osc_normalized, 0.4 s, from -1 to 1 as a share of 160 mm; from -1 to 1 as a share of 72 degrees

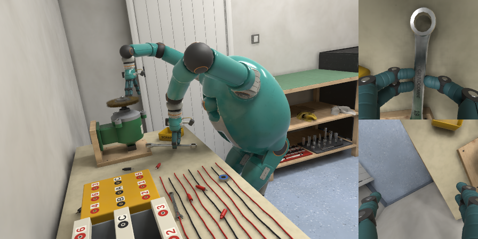R 486 -265 1015, 0 -1 -100, 47 88 -1, 126, tips 0 -75 146, 12 74 147, -12 74 147. L 378 106 825, 6 -14 -99, 39 92 -11, 13, tips 0 17 129, 12 -13 131, -12 -13 131. Base. Camera 631 1170 1282, -25 -92 -29, -95 29 -12

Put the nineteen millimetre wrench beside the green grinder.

[0.000, 0.000, 0.000, 0.000, 0.000, 0.000, -1.00, 0.000, 0.000, 0.000, 0.000, 0.000, 0.000, 0.000, 0.000, 0.000, 0.048, -0.019, -0.054, 0.000, 0.000, 0.000, 1.00, 0.000, 0.000, 0.000, 0.000, 0.000, 0.000, 0.000, 0.000, 0.000, 0.000, 0.000, 0.000]
